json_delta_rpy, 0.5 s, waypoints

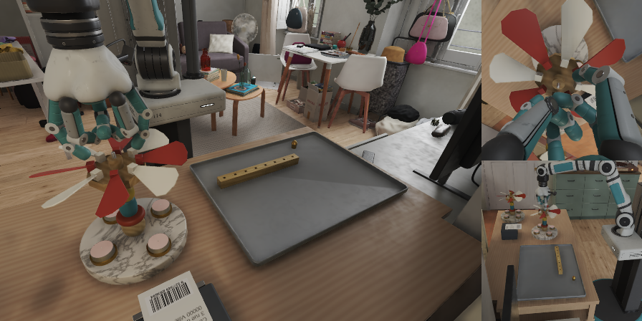R 573 -236 221, 0 1 -100, 99 -13 0, 25, tips 0 29 98, 37 -12 147, 5 -15 115, -4 -17 113, -37 -12 147. Base. Camera 959 -258 431, -68 47 -56, 55 83 3

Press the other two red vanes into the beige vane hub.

{"arm": {"position": {"x": -0.6, "y": 7.5, "z": -1.8}, "rotation": {"roll": -0.5, "pitch": -0.1, "yaw": 37.0}, "grip": 0.20, "thumb": {"thumb_x": 0.0, "thumb_y": -0.8, "thumb_z": 1.9}, "index": {"index_x": 0.3, "index_y": -0.5, "index_z": 0.4}, "middle": {"middle_x": -16.9, "middle_y": -2.1, "middle_z": -19.7}, "ring": {"ring_x": 16.9, "ring_y": -1.0, "ring_z": -17.3}, "little": {"little_x": 0.1, "little_y": 0.1, "little_z": 0.1}}, "base": {"forward": -0.4, "left": -0.2, "turn_left": 0.0}}
